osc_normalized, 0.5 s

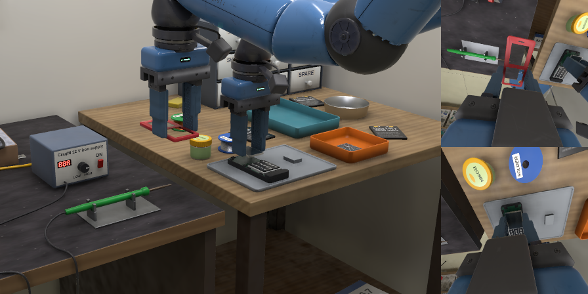R 576 -2 41, 0 0 -100, -26 -97 0, 33. L 597 169 116, 1 1 -100, -26 -97 -1, 46. Base. Camera -62 927 439, 57 -75 -34, -79 -61 2

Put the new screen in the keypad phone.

[0.009, 0.024, -0.044, 0.000, 0.000, 0.000, 0.37, 0.000, 0.000, 0.000, 0.000, 0.000, 0.000, 0.27, 0.000, 0.000, 0.000]
